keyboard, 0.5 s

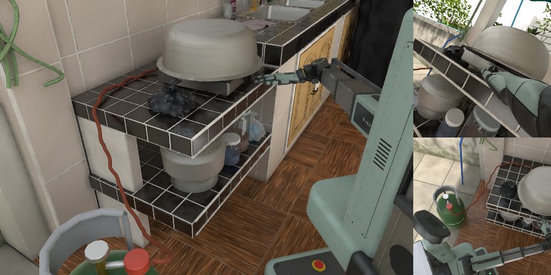R 273 604 1306, -50 87 -5, -85 -48 19, 28, tips 55 104 74, 27 141 101, 4 153 102, -18 145 97. Camera 1305, -1 53 85, 100 1 0

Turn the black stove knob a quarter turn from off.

> a6 f2 s11
